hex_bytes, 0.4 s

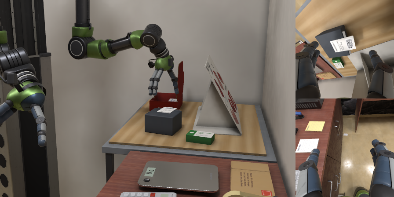R -307 271 751, -10 64 -76, -99 0 13, 126, tips 0 -75 146, 12 74 147, -12 74 147. L 71 311 1436, 3 98 -19, 72 11 68, 126, tips 0 72 145, 12 -71 146, -12 -71 147. Base. Camera 468, 0 23 97, 100 0 0

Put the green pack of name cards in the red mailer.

80080080080080080000080080080080080080080080080030079891A72188BE2E000800800800800800800800800800800800800
